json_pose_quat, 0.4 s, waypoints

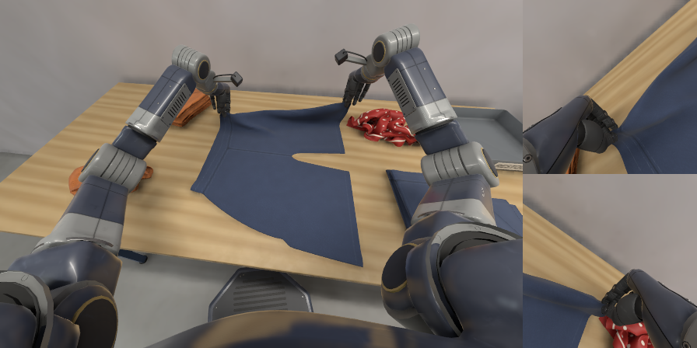R 651 -374 921, -1 0 -100, 96 -29 0, 0, tips 15 38 125, 21 51 126, 5 52 126, -12 47 122, -27 49 110. L 688 67 885, 0 0 -100, -96 29 0, 0, tips 13 -36 125, 21 -51 126, 1 -51 125, -12 -47 122, -28 -49 110. Base. Head -6 54. Camera 107 -9 1283, 58 -6 -82, -10 -99 0
{"right": {"position": [0.651, -0.374, 0.921], "rotation": [0.000, -0.804, -0.595, 0.004], "gripper": 0.000, "thumb": [0.015, 0.038, 0.125], "index": [0.021, 0.051, 0.126], "middle": [0.005, 0.052, 0.126], "ring": [-0.012, 0.047, 0.122], "little": [-0.027, 0.049, 0.110]}, "left": {"position": [0.688, 0.067, 0.885], "rotation": [0.001, -0.598, 0.802, 0.002], "gripper": 0.000, "thumb": [0.013, -0.036, 0.125], "index": [0.021, -0.051, 0.126], "middle": [0.001, -0.051, 0.125], "ring": [-0.012, -0.047, 0.122], "little": [-0.028, -0.049, 0.110]}, "base": [0.000, 0.000, 0.000], "head": [-0.101, 0.949]}

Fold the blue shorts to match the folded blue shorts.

{"right": {"position": [0.612, -0.362, 0.963], "rotation": [0.001, -0.804, -0.595, 0.004], "thumb": [0.021, 0.080, 0.100], "index": [0.018, 0.025, 0.112], "middle": [0.005, 0.038, 0.118]}, "left": {"position": [0.666, 0.073, 0.909], "rotation": [-0.002, -0.598, 0.802, -0.001], "thumb": [0.021, -0.079, 0.100], "index": [0.018, -0.026, 0.113], "middle": [0.005, -0.040, 0.119], "ring": [-0.012, -0.048, 0.122]}, "head": [-0.100, 0.950]}
